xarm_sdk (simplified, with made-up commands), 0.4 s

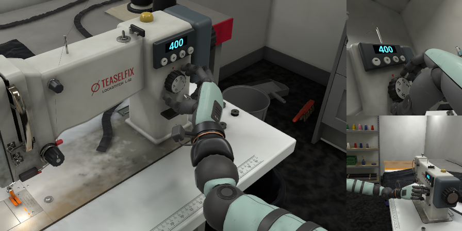R 652 -158 915, 98 -10 -15, 1 -80 60, 55, tips 15 12 124, 24 82 125, 5 82 125, -11 40 66, -27 38 59. Base. Camera 137 343 1361, 58 -55 -59, -68 -73 1
arm.set_servo_cartesian([652.2, -157.6, 915.0, 103.6, -51.8, 73.5])
arm.set_gripper_position(491)
arm.move_thumb(14.8, 11.5, 124.3)
arm.move_index(23.7, 82.0, 125.3)
arm.move_middle(5.0, 82.1, 125.3)
arm.move_ring(-11.3, 39.9, 65.7)
arm.move_little(-27.1, 37.9, 59.2)
base.move(0.0, 0.0, 0.0)

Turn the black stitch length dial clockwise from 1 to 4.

arm.set_servo_cartesian([652.1, -158.2, 914.5, 98.2, -39.8, 77.2])
arm.set_gripper_position(362)
arm.move_thumb(14.8, 18.6, 124.3)
arm.move_index(23.1, 74.4, 125.3)
arm.move_middle(5.0, 74.0, 125.3)
arm.move_ring(-11.4, 39.9, 65.6)
arm.move_little(-27.3, 37.8, 58.6)
base.move(-0.1, 0.1, 0.0)
